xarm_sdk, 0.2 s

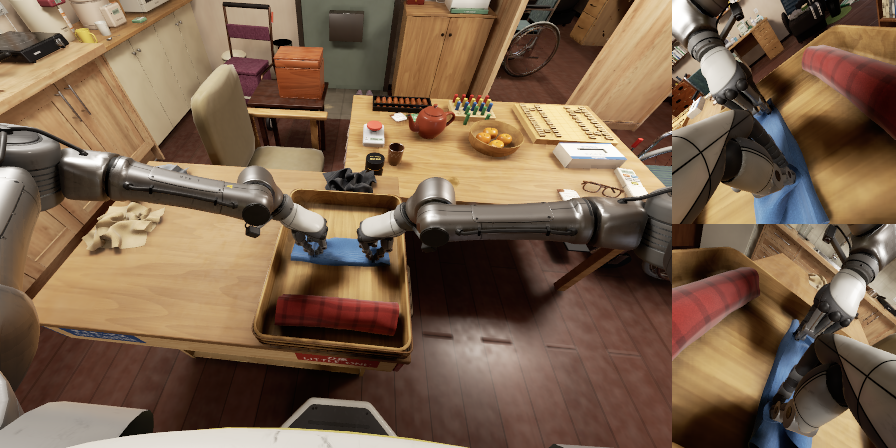R 525 -61 32, 0 0 -100, 8 100 0, 0, tips 16 38 134, 19 51 134, 7 49 68, -11 47 60. L 529 96 32, 0 0 -100, 0 100 0, 0, tips 19 -51 133, 17 -64 134, 7 -49 68, -11 -47 60. Base. Camera 132 5 637, 63 4 -78, 7 -100 0
right.set_servo_cartesian([524.8, -60.7, 31.8, -179.7, 0.0, 175.6])
right.set_gripper_position(0)
right.move_thumb(16.4, 37.6, 134.1)
right.move_index(19.0, 51.3, 134.4)
right.move_middle(6.6, 48.7, 67.6)
right.move_ring(-10.6, 46.8, 60.2)
left.set_servo_cartesian([528.8, 96.4, 31.8, 179.8, -0.2, 179.8])
left.set_gripper_position(0)
left.move_thumb(18.6, -50.5, 133.4)
left.move_index(17.0, -64.0, 134.3)
left.move_middle(6.7, -48.6, 67.9)
left.move_ring(-10.6, -46.8, 60.2)
base.move(0.0, 0.0, 0.0)

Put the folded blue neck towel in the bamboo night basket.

right.set_servo_cartesian([524.8, -61.2, 31.7, -179.7, 0.0, 175.6])
right.move_thumb(16.4, 41.6, 131.6)
right.move_index(18.5, 57.8, 133.4)
right.move_middle(6.6, 47.6, 76.3)
right.move_ring(-10.6, 44.2, 67.8)
left.set_servo_cartesian([528.9, 96.9, 31.7, 179.7, -0.1, 179.8])
left.move_thumb(22.9, -83.5, 114.4)
left.move_index(23.9, -31.9, 117.8)
left.move_middle(6.6, -48.1, 68.3)
left.move_ring(-10.6, -46.2, 60.5)
base.move(0.0, 0.2, 0.0)
